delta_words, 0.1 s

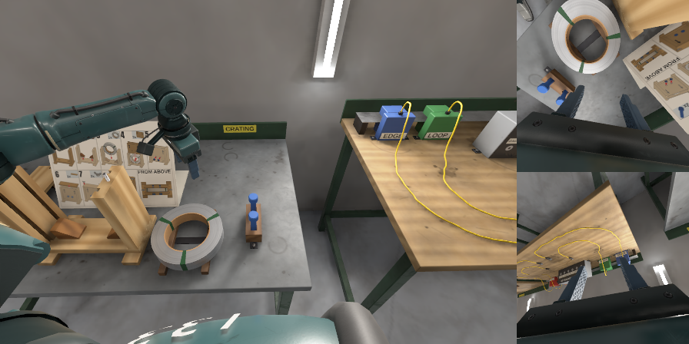R 448 294 207, 24 70 67, -94 -1 34, 60. L -191 428 477, -4 99 14, -66 -13 74, 65. Base. Head 19 43. Camera 680, 0 69 73, 100 0 0

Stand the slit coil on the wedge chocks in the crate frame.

R right 0 L left 8 down 36 away 2 tipnear 3 cw 14 B500500500
